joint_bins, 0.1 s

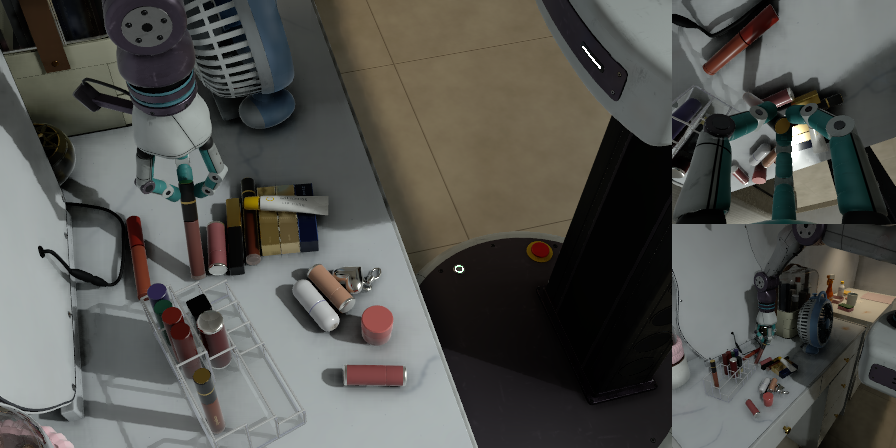R joints 0 69 73 37 153, 513 1 88, 0 0 -100, -89 -46 0, 11, tips 0 -14 122, 8 4 120, -12 7 122. Torso joints 696. Camera 487 549 723, -14 -58 -80, -97 24 -1

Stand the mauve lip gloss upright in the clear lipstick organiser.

127 127 129 129 128 0 128 128 128 130 129 129 127 129 129 128
